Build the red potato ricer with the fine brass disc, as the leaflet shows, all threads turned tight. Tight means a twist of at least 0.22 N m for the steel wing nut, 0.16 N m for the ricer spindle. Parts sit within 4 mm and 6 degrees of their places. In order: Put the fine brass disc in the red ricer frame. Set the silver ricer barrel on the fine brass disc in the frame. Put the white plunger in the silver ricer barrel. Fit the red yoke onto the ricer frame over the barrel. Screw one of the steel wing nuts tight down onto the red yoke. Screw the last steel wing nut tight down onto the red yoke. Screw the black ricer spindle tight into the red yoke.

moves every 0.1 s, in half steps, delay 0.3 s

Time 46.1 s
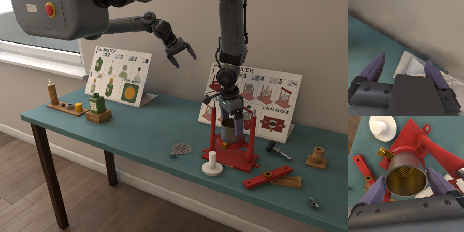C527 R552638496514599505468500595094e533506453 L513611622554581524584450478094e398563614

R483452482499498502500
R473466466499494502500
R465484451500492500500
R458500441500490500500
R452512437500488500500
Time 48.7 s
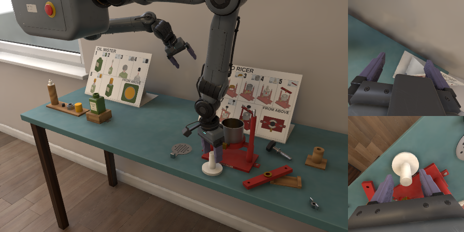C527 R532657477512599507449500586060e533515452 L513611622554581524584450478094e398563614

R500500500500500500460
R500500500500500500460
R499500502500500500472
hold
hold
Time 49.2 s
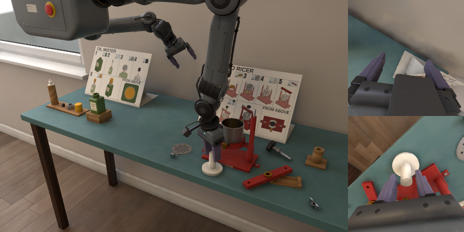C527 R532657477512599507449500586036e533515452 L513611622554581524584450478094e398563614

R500500500
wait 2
R501474498
R500446494
R501424482500502500500
R497412470500506500500
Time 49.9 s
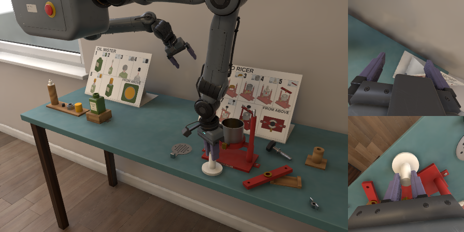C527 R531657477512599507449500586025e533515452 L513611622554581524584450478094e398563614

R495404463500508500500
R497404463502506501500
R504406474502506501500
R515412492500508500500
R529426521500508500500
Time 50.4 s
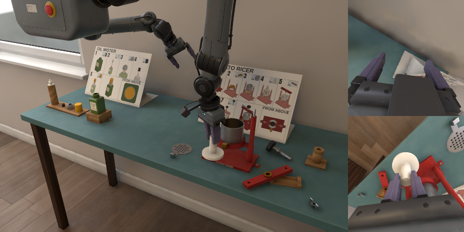C527 R531633470513599506453500588025e530492452 L513611622554581524584450478094e398563614

R540444546500508500500
R550462568500508500500
R555476580500506500500
R554494582500506500500
R549508578500508500500
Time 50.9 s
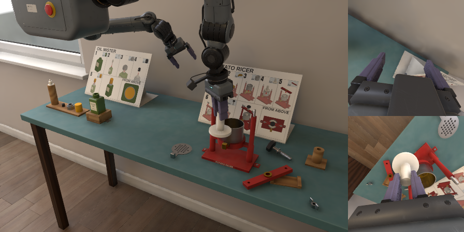C527 R538613475513599506460500592025e522470456 L513611622554581524584450478094e398563614

R537514562500506500500
R527512542
R514506521
hold
R500500500500502500500
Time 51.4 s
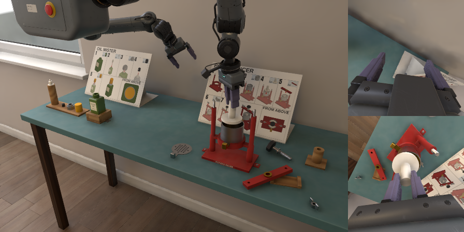C527 R551613495513599505465500594025e527477457 L513611622554581524584450478094e398563614

hold
hold
R500506500502498494500
R502514501505498489500
R500518500505500491500
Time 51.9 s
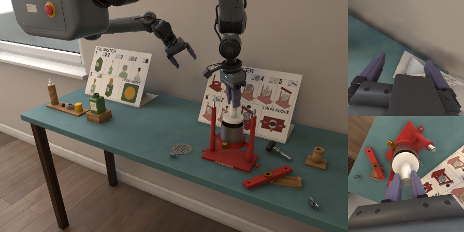C527 R552614496513599505466500594025e528480457 L513611622554581524584450478094e398563614

R501518498502500494500
R502520501
R500526500
R501540498
R503560499
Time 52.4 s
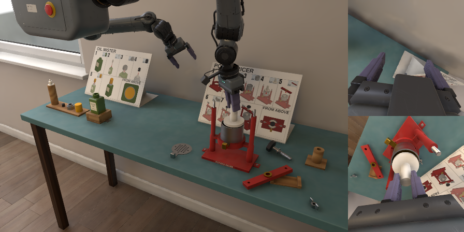C527 R552618496519598507465500594025e529483456 L513611622554581524584450478094e398563614

R504570499
R503556503
R506538502
R506526502
R506512502
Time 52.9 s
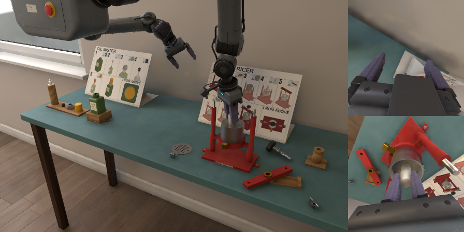C527 R551630496518598507465500594025e532494455 L513611622554581524584450478094e398563614

hold
hold
R506474502
R506448502
R506424502e486424510
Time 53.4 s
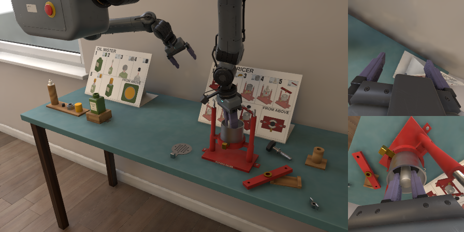C527 R551636496518598507465500594025e534501455 L513611622554581524584450478094e398563614

R506414502e479412512
R506422502
R506440502
R500466500
hold
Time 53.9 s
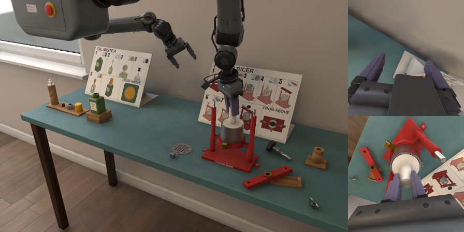C527 R551620496518598507465500594025e531486457 L513611622554581524584450478094e398563614

hold
hold
R500512500
R498524499
R496528499
R498526499
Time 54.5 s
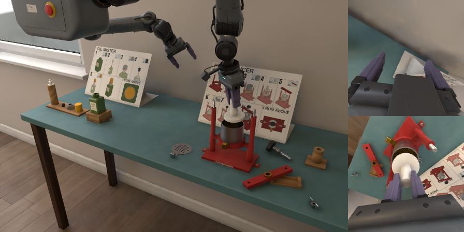C527 R552614496519598507465500594025e528479457 L513611622554581524584450478094e398563614

R502534501
R502546501
R502554501
R504552501
R504542501
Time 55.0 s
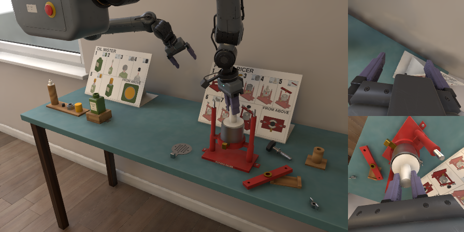C527 R551622496519598507465500594025e531487456 L513611622554581524584450478094e398563614

R504530501
R504516501
hold
hold
hold
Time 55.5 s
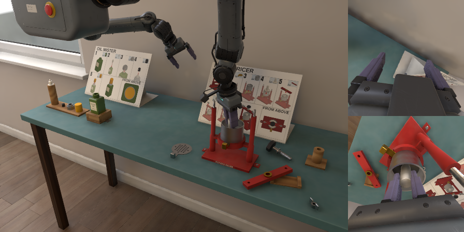C527 R551635496519598507465500594025e534499455 L513611622554581524584450478094e398563614

R504474501
R504448501
R504426501
R504416501
R504424501
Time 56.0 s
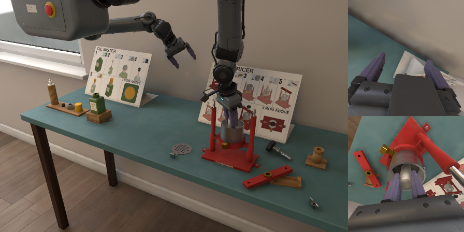C527 R551632496519598507465500594025e533498455 L513611622554581524584450478094e398563614

R504442501
R498470499
R498490499
hold
hold
